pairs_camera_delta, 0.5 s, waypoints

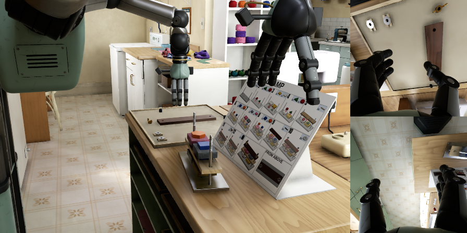R 191 -54 599, 0 96 28, -30 -27 91, 126, tips 0 -75 145, 23 74 147, 0 74 147, -23 74 147. L 18 -70 1384, 0 97 26, -1 -26 97, 69, tips 0 44 145, 23 -43 147, 0 -43 147, -23 -42 147. Base. Camera 461, 0 -96 -28

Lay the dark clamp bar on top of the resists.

R: position x=+0 y=+0 z=+1 thumb thumb_x=+0 thumb_y=+0 thumb_z=+0 index index_x=+0 index_y=+0 index_z=+0 middle middle_x=+0 middle_y=+0 middle_z=+0 ring ring_x=+0 ring_y=+0 ring_z=+0 | L: position x=-15 y=+22 z=+105 rotation rx=+0.5 ry=-16.1 rz=-4.9 grip=+1 thumb thumb_x=+0 thumb_y=+0 thumb_z=+0 index index_x=+0 index_y=+0 index_z=+0 middle middle_x=+0 middle_y=+0 middle_z=+0 ring ring_x=+0 ring_y=+1 ring_z=+0 | base forward=+0 left=+0 turn_left=+0.0
